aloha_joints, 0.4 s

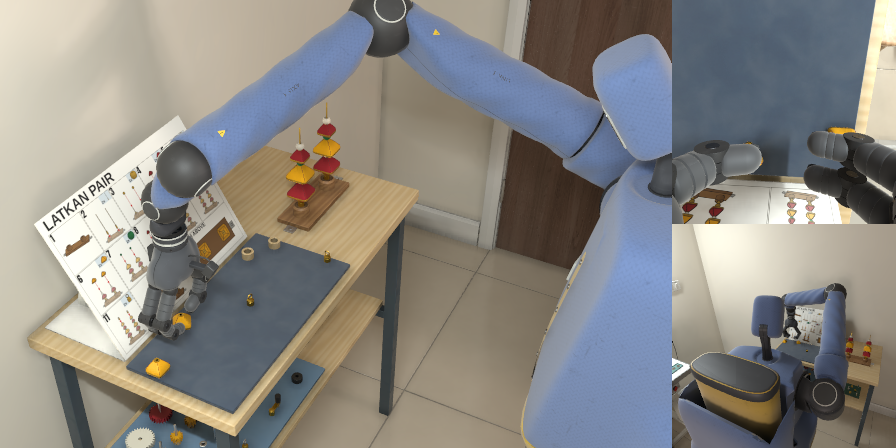R joints 118 -8 -118 77 -65 34 86, 778 248 839, -1 0 -100, 0 100 0, 35, tips 0 -30 158, 15 28 160, -15 28 160. Torso joints 465. Base. Camera -3 1176 1945, 36 -71 -60, -89 -46 1
[2.059, -0.140, -2.052, 1.349, -1.132, 0.594, 1.503, 0.23, 0.000, -0.030, 0.158, 0.015, 0.028, 0.160, -0.015, 0.028, 0.160, 0.465, 0.000, 0.000, 0.000]

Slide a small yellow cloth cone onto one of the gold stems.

[2.014, -0.261, -2.064, 1.191, -1.140, 0.614, 1.484, 0.23, 0.000, -0.029, 0.159, 0.015, 0.028, 0.160, -0.015, 0.028, 0.160, 0.466, 0.000, 0.000, 0.000]
